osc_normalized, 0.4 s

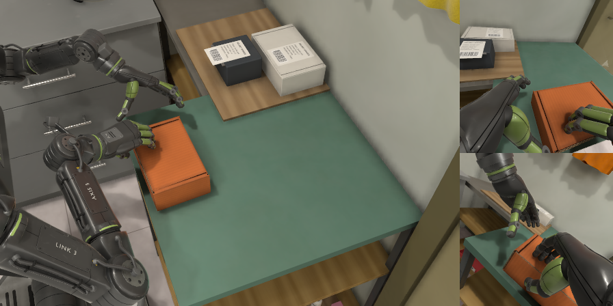R 348 54 834, 30 24 -92, 89 28 36, 42, tips 15 19 124, 21 75 125, 4 75 125, -12 76 122, -28 78 109. L 414 123 851, -6 -67 -74, -99 -2 10, 96, tips 15 33 109, 21 -127 109, 4 -127 111, -13 -128 107, -30 -123 86. Base. Camera 295 -752 1728, 22 60 -77, 93 -37 -1

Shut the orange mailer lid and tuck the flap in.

[-0.002, 0.004, 0.037, 0.000, 0.000, 0.000, 0.32, 0.000, 0.029, 0.000, 0.000, -0.023, -0.001, -0.002, -0.021, -0.004, 0.000, -0.030, 0.000, 0.002, -0.023, -0.001, 0.000, 0.006, 0.026, 0.000, 0.000, 0.000, -1.00, 0.002, -0.034, 0.038, 0.001, 0.053, 0.045, 0.000, 0.055, 0.045, 0.000, 0.055, 0.042, 0.011, 0.049, 0.050, 0.000, 0.000, 0.000]
